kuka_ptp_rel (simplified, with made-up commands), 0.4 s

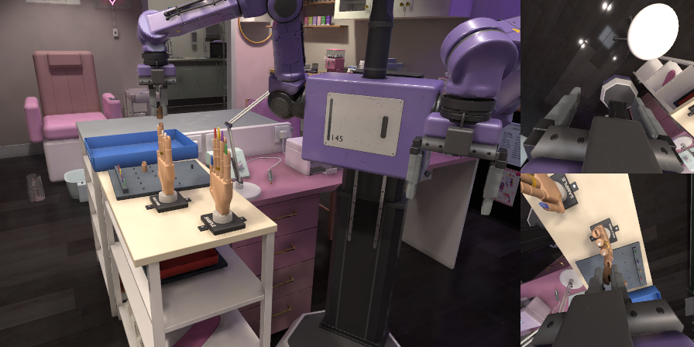R joints 160 -11 -55 106 48 -85 -83, 358 -494 268, 0 0 -100, 74 -67 0, 16. L joints 152 36 34 96 -16 -95 60, 504 248 244, 0 0 -100, 0 -100 0, 94. Torso joints 734. Base. Camera 1115 268 475, -81 -47 -35, -51 86 2

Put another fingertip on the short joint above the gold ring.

R: PTP_REL {A1 -0.60, A2 -0.50, A3 1.47, A4 1.22, A5 0.48, A6 1.78, A7 -4.60}
R: GRIP(0.5)
L: PTP_REL {A1 0.07, A2 0.03, A3 -0.01, A4 0.06, A5 0.01, A6 -0.02, A7 0.03}
